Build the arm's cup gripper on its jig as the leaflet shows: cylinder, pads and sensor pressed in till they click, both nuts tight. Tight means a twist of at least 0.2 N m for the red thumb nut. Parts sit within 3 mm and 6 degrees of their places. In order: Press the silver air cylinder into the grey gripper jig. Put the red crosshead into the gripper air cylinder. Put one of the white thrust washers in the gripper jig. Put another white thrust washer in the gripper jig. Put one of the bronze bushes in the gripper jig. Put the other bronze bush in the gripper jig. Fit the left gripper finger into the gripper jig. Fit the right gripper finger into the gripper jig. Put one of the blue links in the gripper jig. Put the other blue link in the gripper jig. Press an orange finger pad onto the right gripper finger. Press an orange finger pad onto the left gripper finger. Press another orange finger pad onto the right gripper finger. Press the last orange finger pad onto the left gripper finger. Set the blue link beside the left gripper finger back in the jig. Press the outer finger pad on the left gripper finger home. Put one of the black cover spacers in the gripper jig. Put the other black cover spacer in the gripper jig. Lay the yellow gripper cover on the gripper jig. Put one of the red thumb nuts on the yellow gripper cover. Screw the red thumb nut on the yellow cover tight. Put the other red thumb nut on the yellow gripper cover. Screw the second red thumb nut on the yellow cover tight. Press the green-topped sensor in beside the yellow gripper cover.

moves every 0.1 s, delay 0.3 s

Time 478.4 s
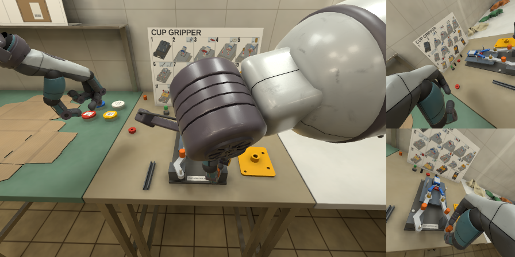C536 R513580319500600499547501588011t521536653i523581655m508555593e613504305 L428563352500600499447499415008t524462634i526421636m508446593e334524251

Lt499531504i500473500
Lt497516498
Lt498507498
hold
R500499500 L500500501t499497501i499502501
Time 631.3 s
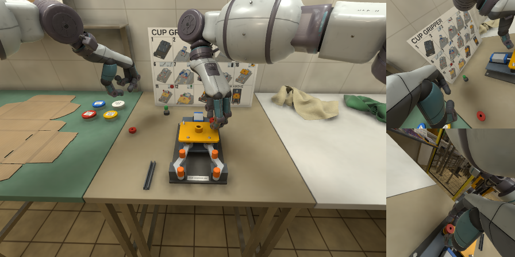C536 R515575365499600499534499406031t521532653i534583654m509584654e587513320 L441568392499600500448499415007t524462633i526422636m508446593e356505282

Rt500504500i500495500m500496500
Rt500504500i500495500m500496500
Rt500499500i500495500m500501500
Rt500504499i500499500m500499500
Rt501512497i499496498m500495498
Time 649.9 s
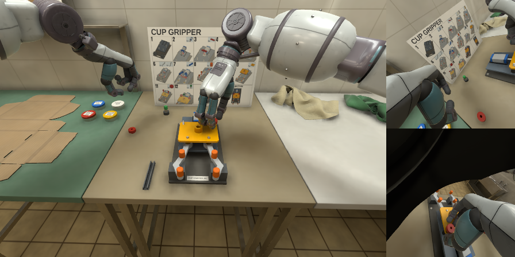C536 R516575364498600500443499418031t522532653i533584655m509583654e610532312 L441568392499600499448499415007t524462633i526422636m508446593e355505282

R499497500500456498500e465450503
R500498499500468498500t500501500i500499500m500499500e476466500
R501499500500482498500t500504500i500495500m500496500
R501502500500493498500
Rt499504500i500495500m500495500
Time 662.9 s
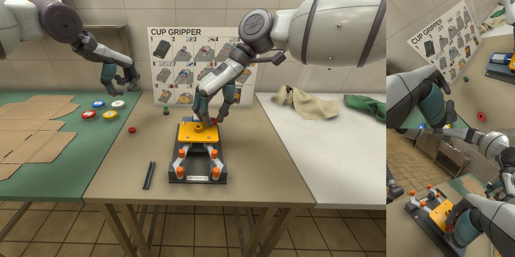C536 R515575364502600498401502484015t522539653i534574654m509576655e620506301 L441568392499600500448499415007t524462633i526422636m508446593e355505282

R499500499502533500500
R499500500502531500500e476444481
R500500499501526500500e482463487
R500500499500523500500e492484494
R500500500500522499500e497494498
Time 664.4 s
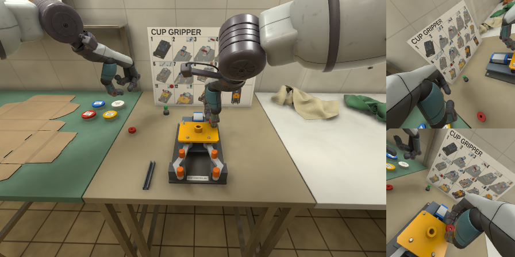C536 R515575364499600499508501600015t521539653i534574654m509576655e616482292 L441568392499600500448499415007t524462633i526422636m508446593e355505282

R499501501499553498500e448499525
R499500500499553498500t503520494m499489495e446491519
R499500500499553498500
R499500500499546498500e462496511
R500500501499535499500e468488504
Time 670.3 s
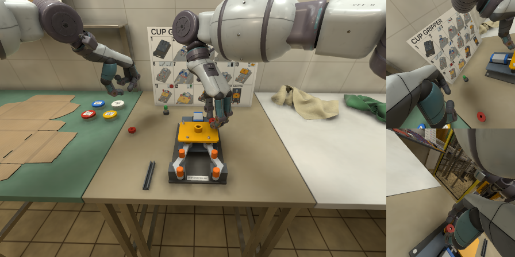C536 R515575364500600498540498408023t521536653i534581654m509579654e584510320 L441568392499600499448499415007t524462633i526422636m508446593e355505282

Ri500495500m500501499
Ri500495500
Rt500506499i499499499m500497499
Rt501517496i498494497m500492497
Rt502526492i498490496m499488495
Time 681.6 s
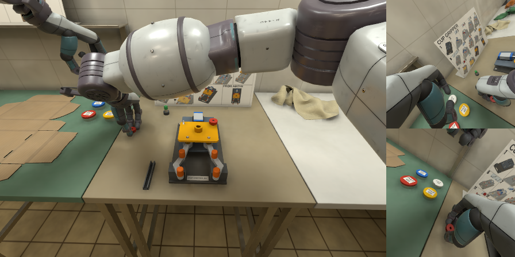C536 R446593377501600499512501599017t521539653i534576655m509576655e553511325 L419550392499600499448499415007t524462633i526422636m508446593e349505273

Ri499492497
hold
hold
R500497500
R500494500
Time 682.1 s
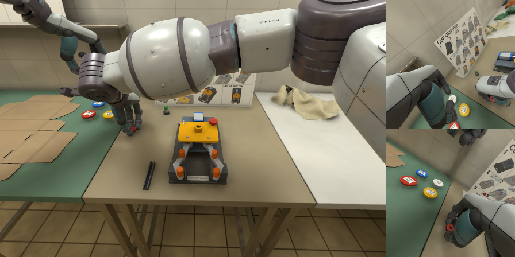C536 R446593377501600499512501599016t521540653i534576654m508576654e553511325 L419550392499600499448499415007t524462633i526422636m508446593e349505273

R500491500
R500488500
R500483500
R501477500e501485496
R503466499e504479494
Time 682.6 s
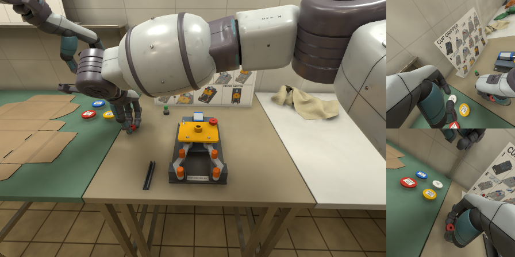C536 R446590377501600499512501599016t521540653i534576654m508576654e553510324 L419550392499600499448499415007t524462633i526422636m508446593e349505273

R508457498500499500500e512478493
R522460494500496500500e529480492
R538472491500494500500e545485491
R549486488499492500500e556493490
R554496488499491500500e562499488
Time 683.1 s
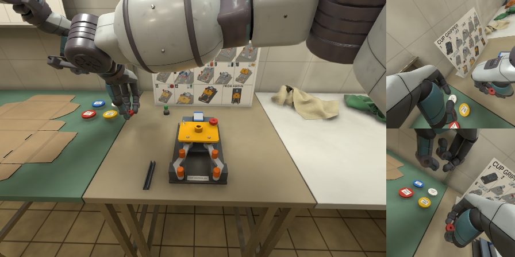C536 R449574376501600499511501599016t521540653i534576654m508576654e556502322 L419550392499600499448499415007t524462633i526422636m508446593e349505273

R554500487499491500500e562501485
R553501487499491500500e560503482
R552501487499492500500e558506480
R547502488499493500500e552508480
R532508492499495500500e535508486
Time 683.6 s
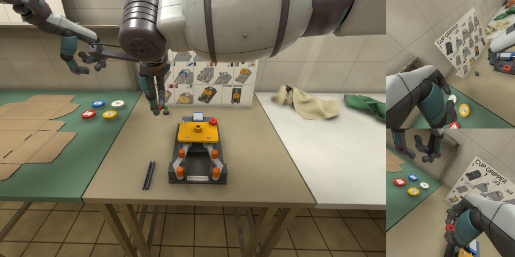C536 R475568369500600500495500600016t521540653i534576654m508576654e585498316 L419550392499600499448499415007t524462633i526422636m508446593e349505273

R516514496499497499500e516507494
R504511500
hold
hold
hold
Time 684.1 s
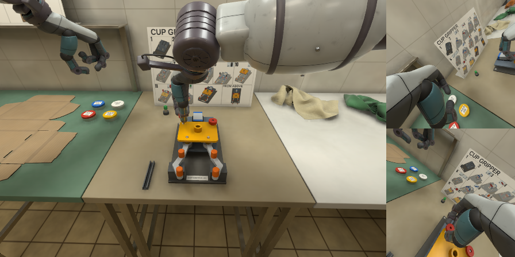C536 R492571365501600499485501599016t521540653i534576654m508576654e607501308 L419550392499600499448499415007t524462633i526422636m508446593e348505273

hold
hold
R500503499499500501500
R500505498
R501506498
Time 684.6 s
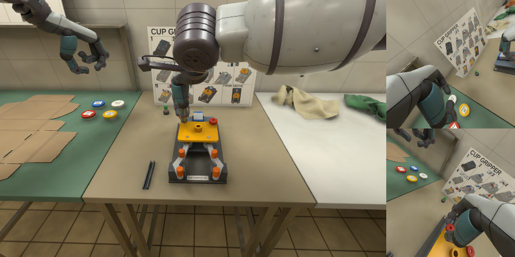C536 R492571365501600499485501599016t521540653i534576654m508576654e607502308 L419550392499600499448499415007t524462633i526422636m508446593e349505273

R500505499
R500503500
hold
hold
hold
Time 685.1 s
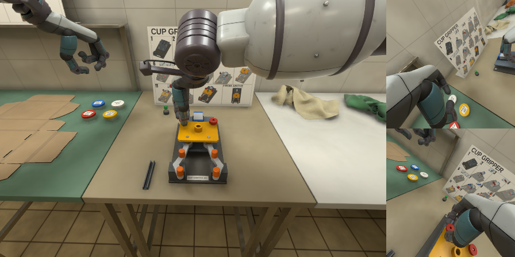C536 R492574364500600498485502599016t521540653i534576654m508576654e608503308 L419550392499600499448499415007t524462633i526422636m508446593e349505273

R500502500t503520494i498489497m500491496
R500503500t503521493m500490496
R500503500
hold
hold
R500502500500510500500
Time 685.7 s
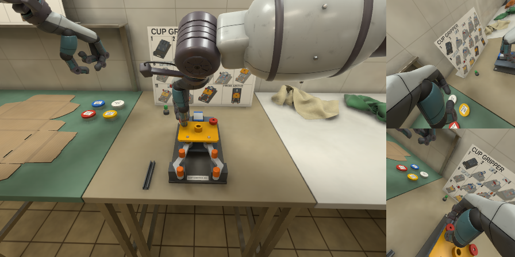C536 R492575364500600498485502599015t521540653i534576654m509576654e608504308 L419550392499600499448499415007t524462633i526422636m508446593e349505273

R500502500500522500500e479492508
R499502500500535500500
R499502500500544499500e454487516
R499502500500549499500e447489517
R498502501500550498500e447493516
R499502501499550498500e448496514
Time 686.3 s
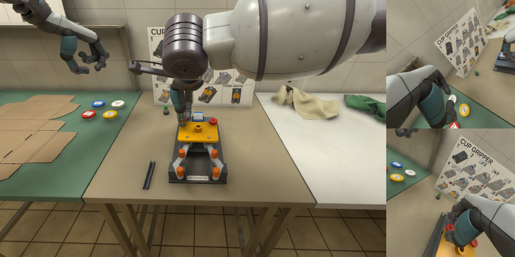C536 R492575364499600499515501599015t522540653i534576655m509576654e600502311 L419550392499600499448499415007t524462633i526422636m508446593e349505273

R499502501499549498500e449488508
R499502501499549499500e453488505
R499502501499548499500e456485501
R499502501499540499500e462481497
R499502500499529499500e472488498
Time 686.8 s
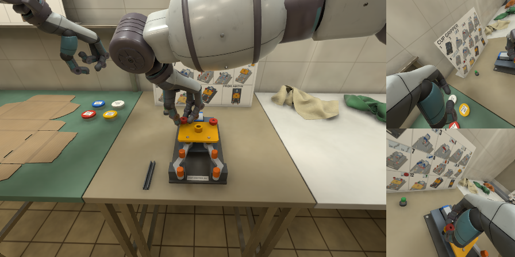C536 R492575365499600499587501549015t521540653i534575654m509576654e575497318 L419550392499600499448499415007t524462633i526422636m508446593e349505273

R500501500499515499500i497489496
hold
R500502500500501500500
hold
hold
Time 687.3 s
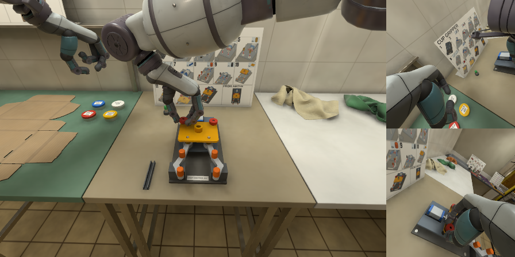C536 R492575365500600499599500489015t521540653i534575655m509576654e560490317 L419550392499600499448499415007t524462633i526422636m508446593e349505273

Rt502516495i499491497m500493497
Rt501505499i499497499m500498499
Rt500499500i500501500m500501500
hold
Ri500501500
Rt500499500m500501500
Rt500497500i500503500m500503500
Rt500493500i500506500m500507500
Rt500495500i500506500
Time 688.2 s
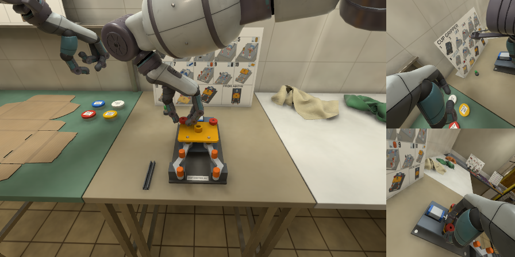C536 R492575365500600499599500489019t522538653i534578655m509577654e559490317 L419550392499600499448499415007t524462633i526422636m508446593e349505273

Ri500503500m500503500
R500500500500498500500
R500500500500489500500
R500500500500477500500
R501499500500463500500e520487492
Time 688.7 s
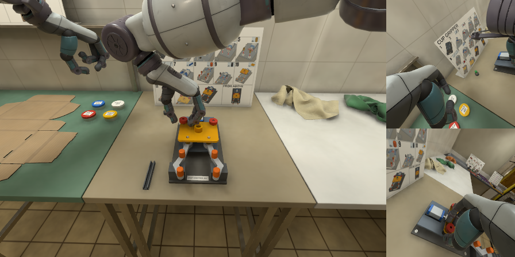C536 R492575365500600499599500490031t521532653i534584655m509584654e559490318 L419550392499600499448499415007t524462633i526422636m508446593e349505273

R501499499501452500500
R501499498501447501500e541489488
R501500498500446501500
R501499499500446501500e560516492
R501499500501446501500
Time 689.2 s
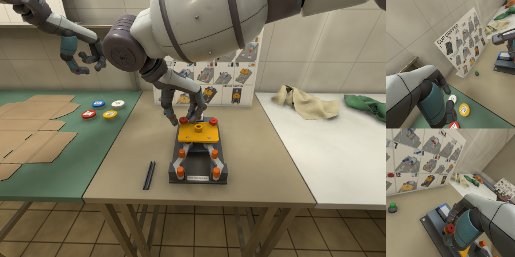C536 R492576365501600499587500549031t521532653i534584655m509584654e568487315 L419550392499600499448499415007t524462633i526422636m508446593e349505273

R502500501501446502500e562522486
R502500500500447502500
R502499499500451502500e551521483
R501499500500456502500
R501499501500460502500e532520489
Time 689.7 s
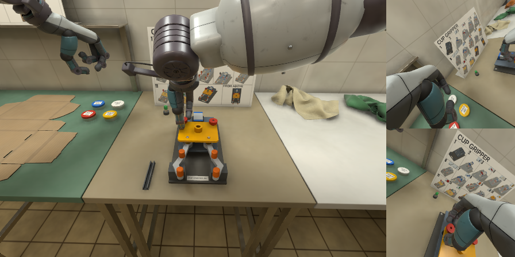C536 R492575364502600499506501600031t521532653i534584655m509584654e596492309 L419550392499600499448499415007t524462633i526422636m508446593e349505273

R501500502500464502500
R501500501499466502500
R501500501499467502500e511522500
R500500502499468502500e510534504
R500500501499468501500e504545510
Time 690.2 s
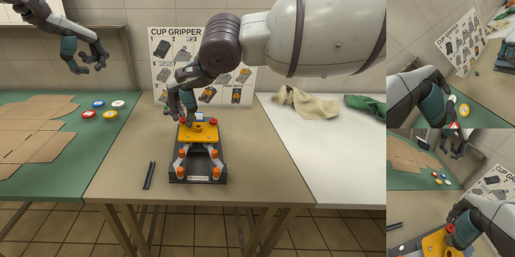C536 R493575364502600500435501576031t521532653i534584655m509584654e615502303 L419550392499600499448499415007t524462633i526422636m508446593e349505273

R500501501499467501500
R500501502499465501500
R500500501499462500500e483527515
R499500501499459500500
R498500501499455500500e463519523
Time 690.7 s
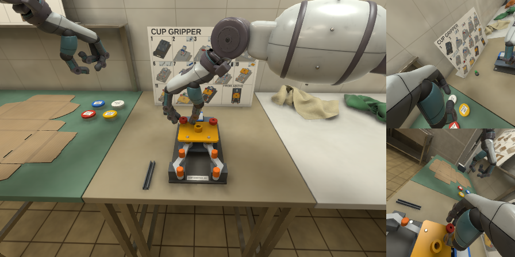C536 R493575365500600500403500524031t521532653i534584655m509584654e618519306 L419550392499600499448499415007t524462633i526422636m508446593e349505273

R498501501499451499500
R498500501499448499500e447508525
R498500500499446499500e443498523
R498499500499445498500e440491520
R498498500500446498500e441487517
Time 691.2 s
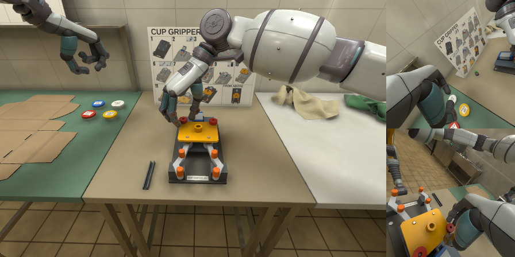C536 R493575365499600501417499445031t521532653i534584655m509584654e603532316 L419550392499600499448499415007t524462633i526422636m508446593e349505273

R498499500500449498500e449479511
R498499499500452497500e455468506
R498499499500459497500e463456500
R499498499500467498500t500502500i500499500e472454496 Le500500500
R501498500500479499500t500505500i500496500m500496500e484468495
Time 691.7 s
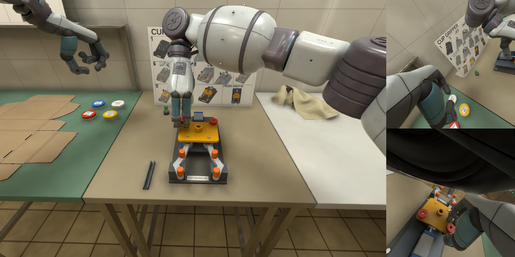C536 R492575365498600499500499400031t521532653i534584655m509584654e576528325 L419550392499600499448499415007t524462633i526422636m508446593e349505273

R501499500t500506500i500495500
Rt500505500i500495500m500495500
Rt500504500i500495500m500495500
Rt500499500i500495500m500495500
Ri500494500m500501500
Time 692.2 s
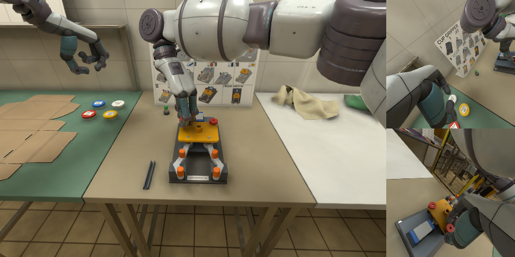C536 R492574365499600498540499408022t521537653i534580655m509580654e565511324 L419550392499600499448499415007t524462633i526422636m508446593e349505273

Rt501506498i499497499m500498499
Rt501515496i499494497m499494497
Rt502519495i498493497m499492497
Rt501514497m500494498
Rm500494498
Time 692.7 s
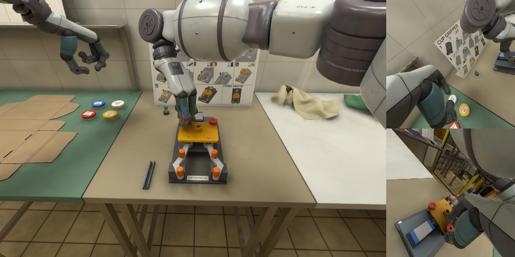C536 R492574365499600499540499408018t521538653i534576655m509578654e564511324 L419550392499600499448499415007t524462633i526422636m508446593e349505273

hold
Rt501513496
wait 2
R499500500500508500500
R499500500500519500500
R500500500500533500500t501515495i499492497m500493497e520501497
R501500500500545500500t501517495i499491497m500492497e531499495
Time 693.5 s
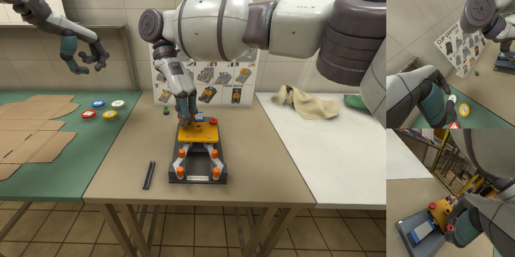C536 R492574365499600499539499408016t521540653i533576655m509577654e564511324 L419550392499600499448499415007t524462633i526422636m508446593e349505273

R501500500500552500500t502519494i499490497m499491497e542497491
R501500500500554501500i498490497m499491496
R501500500500554502500e556493482
R501500500500554502500e555487478
R501500500500554502500e552481474
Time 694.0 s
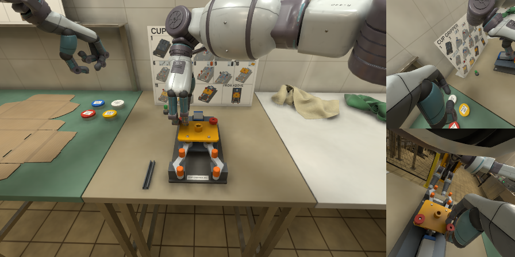C536 R492574365501600499466500406015t521540653i534576654m509576654e577510322 L419550392499600499448499415007t524462633i526422636m508446593e349504273

R501500500500554502500e546474471
R501500500501552502500
R500500500501548502500e521456470
R500499500501541502500
R500499500501530501500
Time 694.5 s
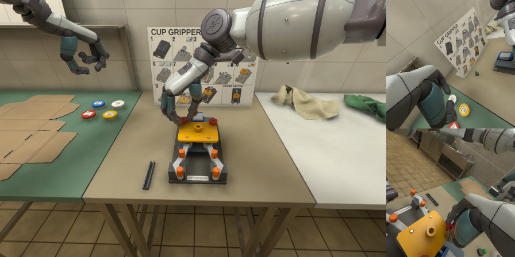C536 R492575365502600498402501478015t522540653i534576654m509576653e602502310 L419550392499600499448499415007t524462633i526422636m508446593e349505273

R500500500501521500500e488461483
R500500500501517500500
R500499500501517500500
R500499500501517500500e477465485
R500500500501517500500t500519494m500492497e486479490
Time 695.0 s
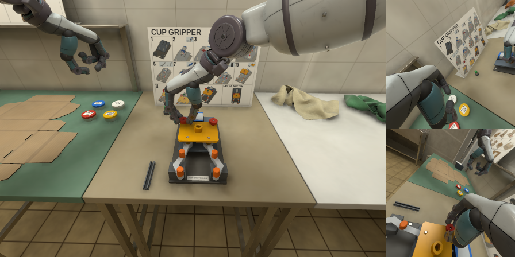C536 R493575365500600498408501538015t522540653i534576654m509576653e604479298 L419550392499600499448499415007t524462633i526422636m508446593e349505273

R500500500501518499500e497492495
R500500500500518500500e501498498
R500500500500518500500e499498499
R500500500500519500500e497498500
R500500501500519499500e495498501
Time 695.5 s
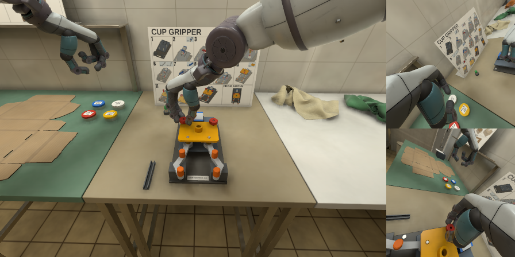C536 R493575364500600499425501566015t520540653i534576654m509577654e597467292 L419550392499600499448499415007t524462633i526422636m508446593e349505273

R500500500500521500500e495500502
R500500500501527500500e497507507
R500500500501533500500e497516514
R500500501500537499500e493521520
R499500501499542499500e483521524
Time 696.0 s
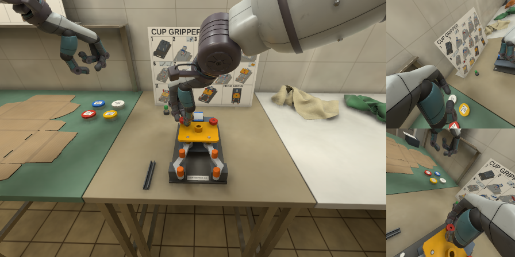C536 R493575364500600499454501589015t520540653i534576654m509577654e596466293 L419550392499600499448499415007t524462633i526422636m508446593e349505273

R499500501500547499500e473522527
R499500500500550499500e467524528
R499500500500551499500t503520494
R500500501499552499500
R499500500499553498500e447503514
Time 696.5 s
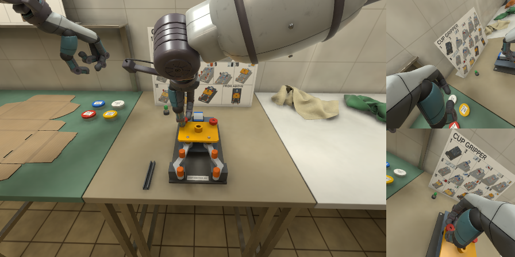C536 R492575365499600499530501596016t520540653i534575654m509577654e590477304 L419550392499600499448499415007t524462633i526422636m508446593e349505273

R499500500499554498500e449505512
R499500501499553499500
R500500500498544499500e470510508
R500500500498532499500
R500500500499518499500
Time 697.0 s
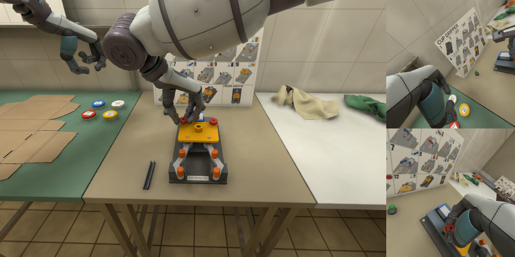C536 R492575365499600500596501528015t521540653i534575654m509577654e567483313 L419550392499600499448499415007t524462633i526422636m508446593e349505273

hold
hold
Rt502516495i499493498m499493497
Rt501506498i500497499m500497499
Rt500499500i500501500m500501500
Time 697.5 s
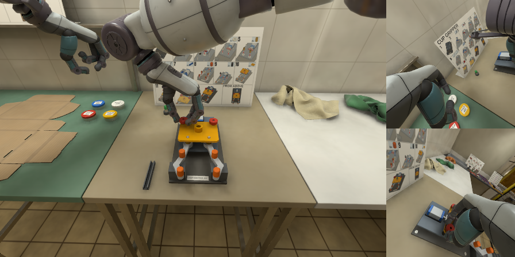C536 R492575365500600499599500488015t521540653i534575654m509576654e557487316 L419550392499600499448499415007t524462633i526422636m508446593e349505273

hold
Rm500501500
Rt500500499i500501500m500501500
Rt500498500i500503500m500503500
Rt500494500i500507500m500507500
Rm500505500
Rt501497500
R500500500500499500500
R500500500500490500500
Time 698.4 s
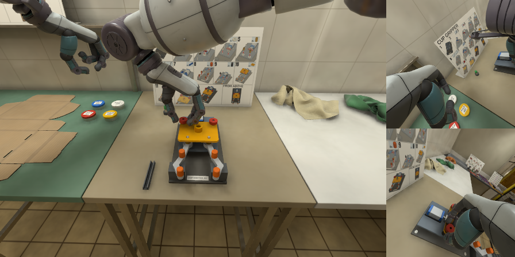C536 R492575365500600499599500489028t520534653i534582655m509583654e557487316 L419550392499600499448499415007t524462633i526422636m508446593e349505273

R500500500500478500500
R500499499500464500500e519489493
R501499499500453501500e535494493
R501500498501448501500e549505495
R502501499501446501500
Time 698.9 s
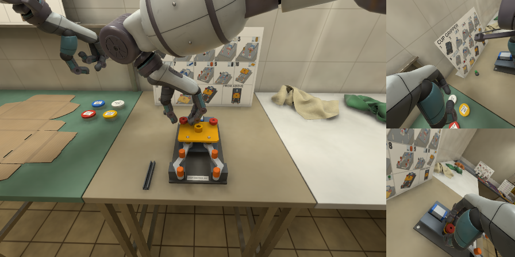C536 R492575365500600499599500511031t521532653i534584655m509584654e559486315 L419550392499600499448499415007t524462633i526422636m508446593e349505273

R502501500500446501500e562520494
R502500499500446501500
R502500500501446502500
R502500500501447502500e559521483
R502500500500451502500
